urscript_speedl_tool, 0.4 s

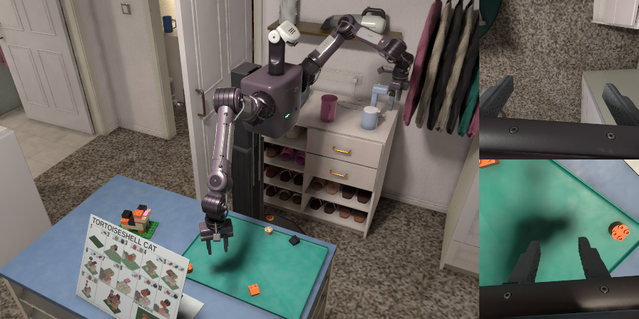R -107 1078 999, 0 100 0, -98 0 -19, 46. L 691 868 1687, 0 100 0, 57 0 82, 110. Base. Camera 2036, -2 57 82, 100 3 0

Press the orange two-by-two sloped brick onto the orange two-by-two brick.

speedl(in_tool([0.167, -0.144, 0.022, 0.00, -0.01, -0.22]), a=5) # right
rq_move(148) # right
speedl(in_tool([0.000, 0.000, 0.000, 0.00, 0.00, 0.00]), a=5) # left
rq_move(0) # left
set_base([0.000, 0.000, 0.000])
